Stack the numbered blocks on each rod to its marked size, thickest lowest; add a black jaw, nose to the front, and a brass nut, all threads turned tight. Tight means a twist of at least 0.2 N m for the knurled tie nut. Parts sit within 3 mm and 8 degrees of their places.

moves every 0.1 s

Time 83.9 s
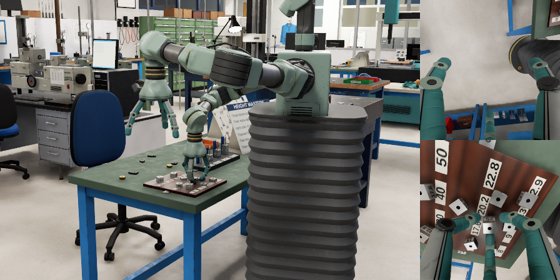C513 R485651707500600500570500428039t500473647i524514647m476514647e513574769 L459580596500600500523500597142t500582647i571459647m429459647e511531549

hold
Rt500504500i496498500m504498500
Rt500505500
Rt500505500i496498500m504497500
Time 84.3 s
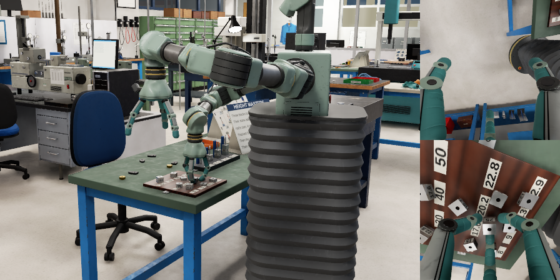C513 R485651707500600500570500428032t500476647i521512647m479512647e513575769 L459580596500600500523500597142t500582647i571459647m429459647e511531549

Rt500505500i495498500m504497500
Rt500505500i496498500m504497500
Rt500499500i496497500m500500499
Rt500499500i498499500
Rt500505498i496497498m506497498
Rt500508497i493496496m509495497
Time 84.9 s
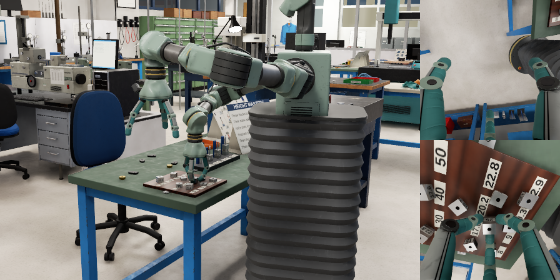C513 R485651707500600500570500428027t500478647i517510647m480511646e513575769 L459580596500600500523500597142t500582647i571459647m429459647e511531549

hold
Rt500506498
hold
hold
R501491500
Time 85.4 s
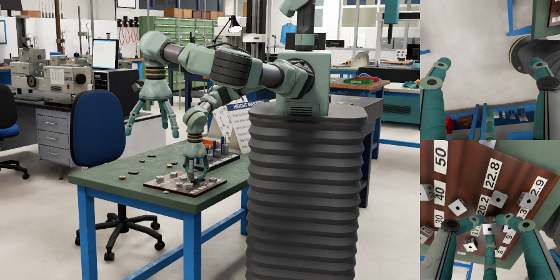C513 R485651707500600500570500428025t500479647i517510646m482511646e513575769 L459580596500600500523500597142t500582647i571459647m429459647e511531549

R501481500
R501467500
R502457501
R502449501
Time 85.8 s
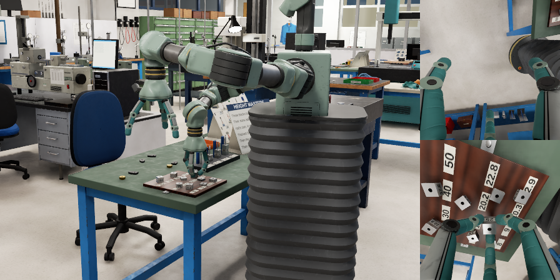C513 R485643706500600500570500428025t500479647i517510646m482511647e512570770 L459580596500600500523500597142t500582647i571459647m429459647e511531549

R501447502500499500500t500507497i493496497m508494496
R502449505500498500500t500508497i492495497m509494496
R504456511500496499500m510493496
R507467522500492499500i492495496
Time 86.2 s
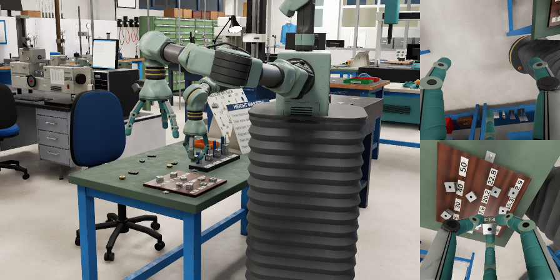C513 R485627708500600500571501430025t500479647i517510647m482511646e511559773 L459580596500600500523500597142t500582647i571459647m429459647e511531549

R510478535500487500500
R514487550500481500500i491495496
R517493561500477500500e534481548
R518496567500474500500
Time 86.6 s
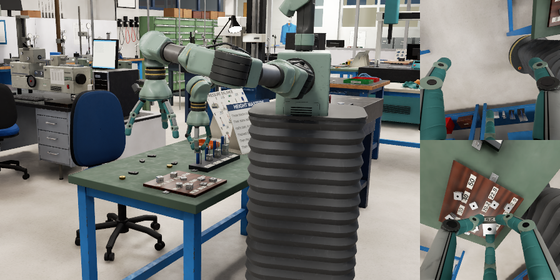C513 R489622721500600500582500443025t500479647i517510646m482511647e518553784 L459580596500600500523500597142t500582647i571459647m429459647e511531549

R519498570500473500500
R520498571500473499500
R520498572500473499500
R520498572500472500500
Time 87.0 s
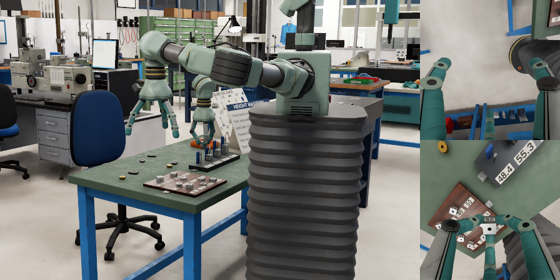C513 R494622744500600500595500470025t500479647i517510646m482511647e534548800 L459580596500600500523500597142t500582647i571459647m429459647e511531549

R520498573500472500500
R520498573500472500500
R520498573500472500500
R519498572500472500500
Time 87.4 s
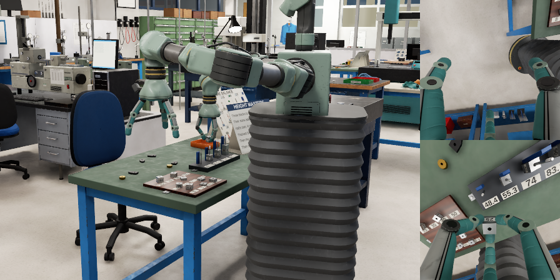C513 R500621764500600500600500497025t500479647i517510646m482511647e552544811 L459580596500600500523500597142t500582647i571459647m429459647e511531549

R519498570500472500500
R518499566501474500500
R517499561501476500500
R515500552501480500500i492495497m510493495
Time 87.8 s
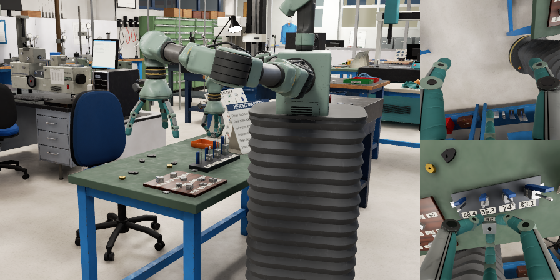C513 R506622788500600500596500529025t500479647i517510646m482511647e568543817 L459580596500600500523500597142t500582647i571459647m429459647e511531549

R512501543500483500500
R509505529500488500500
R506508518500492500500
R503507509
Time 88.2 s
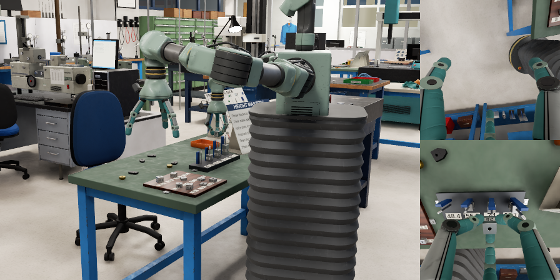C513 R509623800500600500590500544025t500479647i517510647m482511647e574544818 L459580596500600500523500597142t500582647i571459647m429459647e511531549

R502503504
hold
hold
hold
hold
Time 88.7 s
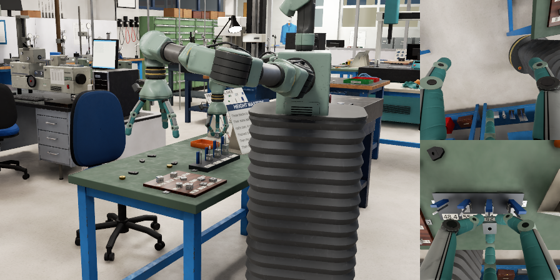C513 R509624801500600500589500545025t500479647i517510647m482511647e575544818 L459580596500600500523500597142t500582647i571459647m429459647e511531549

hold
R500498498
hold
hold
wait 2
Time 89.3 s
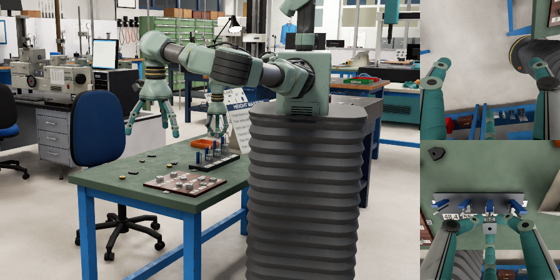C513 R509624801500600500589500545025t500479647i517510647m482511647e574544818 L459580596500600500523500597142t500582647i571459647m429459647e511531549

R502500499499502501500
R502502499499504501500
R503504499499504501500
R502506499499503501500e498500500
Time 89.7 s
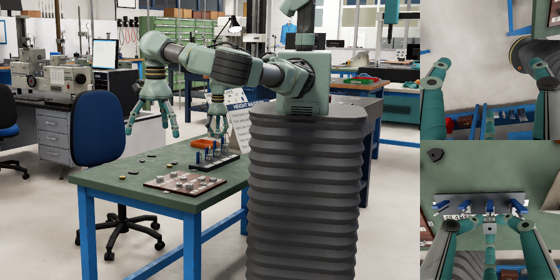C513 R509625800499600499591501542025t500479647i517510647m482511647e575544818 L459580596500600500523500597142t500582647i571459647m429459647e511531549

R502506499
R501506499
hold
hold
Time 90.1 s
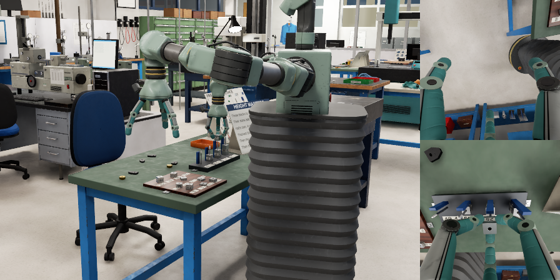C513 R509627800499600498591502541025t500479647i517510647m482511647e575545818 L459580596500600500523500597142t500582647i571459647m429459647e511531549

hold
hold
R501505499
R501511499
R501518500
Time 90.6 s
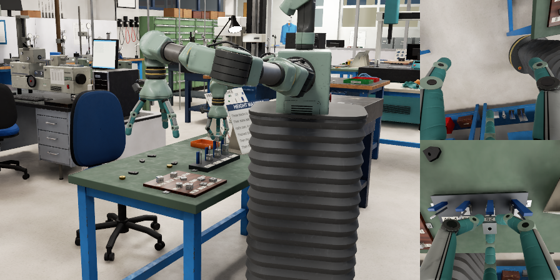C513 R509628800499600498591502541025t500479647i517510647m482511647e574545818 L459580596500600500523500597142t500582647i571459647m429459647e511531549

R501522500
R501521500
R501518499
R501513499
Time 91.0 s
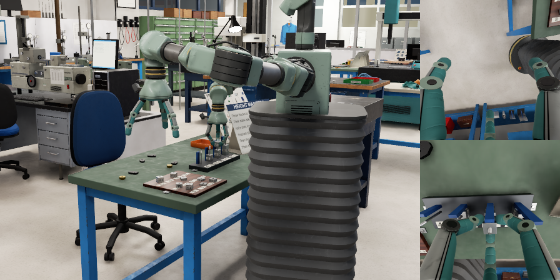C513 R509635800499600498591502541025t500479647i517510647m483511646e572548818 L459580596500600500523500597142t500582647i571459647m429459647e511531549

R501509500t501506498i494497497m507494496
R501505500t500502499i498499499m502498499
Rt500499500i501500500m499500500
Rt500498500i502501500m498501500
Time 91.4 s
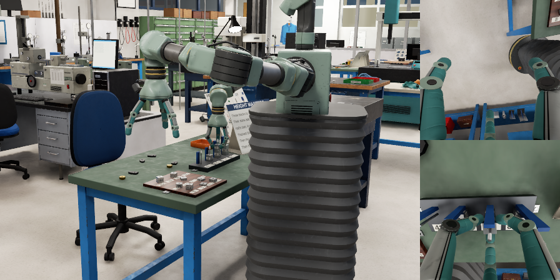C513 R509639800499600498591502541027t500478647i518510647m482512647e572549818 L459580596500600500523500597142t500582647i571459647m429459647e511531549

Rt500497500i503501500m497502500
Rt500496500i504502500m496502500
Rt500495500i506503500m496502500
Ri504503500m497501500
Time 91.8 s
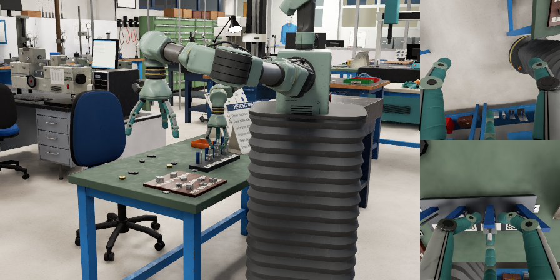C513 R509639800499600498591502541037t500473647i523513647m478514647e572549818 L459580596500600500523500597142t500582647i571459647m429459647e511531549

hold
hold
R501497499m499500500
R501491499
R501482500
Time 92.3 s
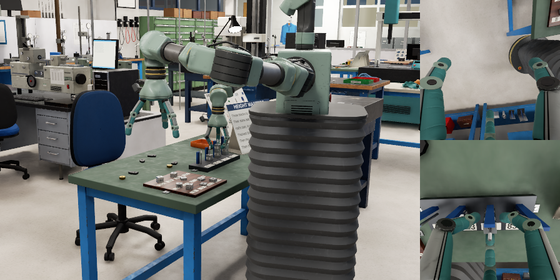C513 R509638800499600498591502541040t500472647i524514647m476514647e572549818 L459580596500600500523500597142t500582647i571459647m429459647e511531549

R501470500501500500500t500501500
R500461498
R497460493501501499500
R492464486501502499500
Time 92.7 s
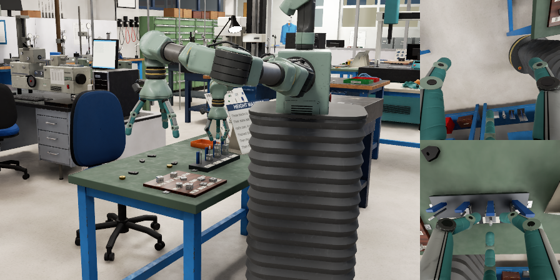C513 R509628800499600499591501541039t500473647i524514647m476514647e574545818 L459580596500600500523500597142t500582647i571459647m429459647e511531549

R486475475501504499500e476489494
R479485465500505499500e464491491
R472493454500506499500
R467496446500507500500
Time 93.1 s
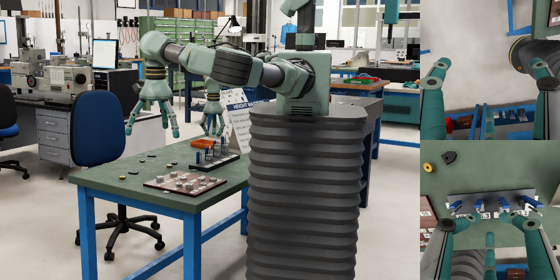C513 R503622790500600500593500536039t500473647i524514647m476514647e565542816 L459580596500600500523500597142t500582647i571459647m429459647e511531549

R464498440500508500500
R463499438500509500500
R463499438500509500500
R463500438500508500500
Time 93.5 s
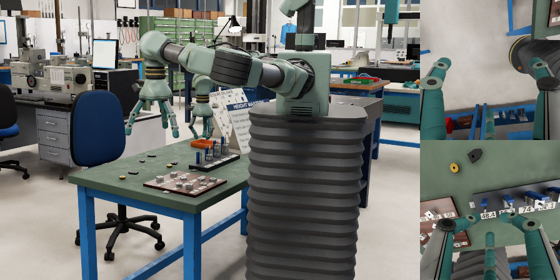C513 R491622771500600500596500528039t500473647i524514647m476514647e547543809 L459580596500600500523500597142t500582647i571459647m429459647e511531549

R463500438500508501500
R462500438500508501500
R463500438499509501500
R463499438499509501500
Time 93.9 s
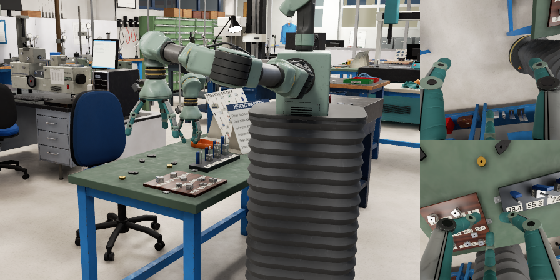C513 R478622752500600500598500519039t500473647i524514647m476514647e529544797 L459580596500600500523500597142t500582647i571459647m429459647e511531549

R463500438499509500500
R463499438500509500500
R463499439500508500500
R464499439500508501500
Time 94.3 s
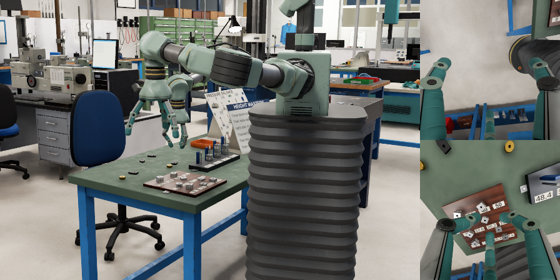C513 R466622732501600500600499509039t500473647i524514647m476514647e514547780 L459580596500600500523500597142t500582647i571459647m429459647e511531549

R466500443500508501500
R469501448500507501500
R474506457500506501500
R480513466500505501500
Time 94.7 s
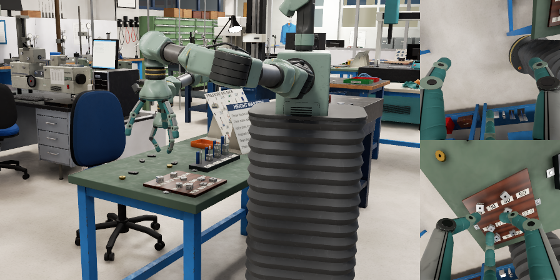C513 R455623714501600500600499501039t500473647i524514647m476514647e505549762 L459580596500600500523500597142t500582647i571459647m429459647e511531549

R487524478
R493533487
R498537495
R501536498
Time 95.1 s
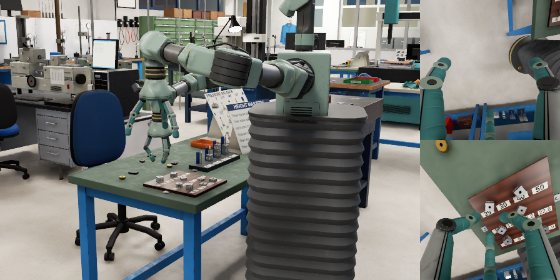C513 R451633708500600500600500498039t500473647i524514647m476514647e502556754 L459580596500600500523500597142t500582647i571459647m429459647e511531549

R501529500
R501521501
R502513501
hold
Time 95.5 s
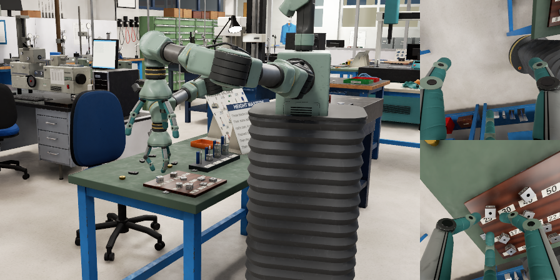C513 R451641708500600500600500498039t500473647i524514647m476514647e503561752 L459580596500600500523500597142t500582647i571459647m429459647e511531549

hold
hold
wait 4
R502498502
hold
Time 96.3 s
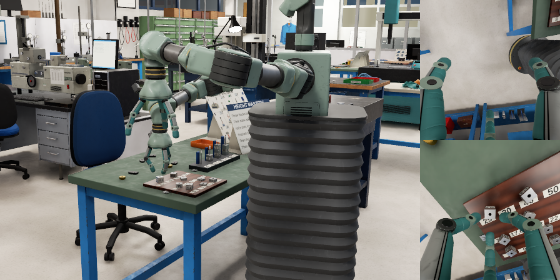C513 R451642708500600500600500498039t500473647i524514647m476514647e503562752 L459580596500600500523500597142t500582647i571459647m429459647e511531549

hold
hold
hold
R499505504
R497511506
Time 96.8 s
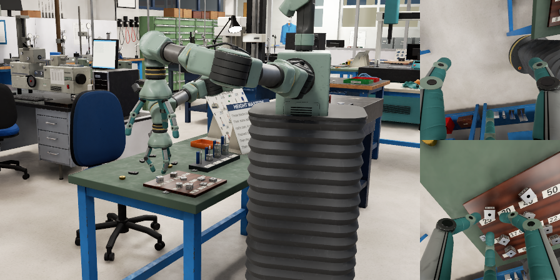C513 R451642709500600500600500498039t500473647i524514647m476514647e503562752 L459580596500600500523500597142t500582647i571459647m429459647e511531549

R498518507499501500500
R499520505
R500520503
R501517501
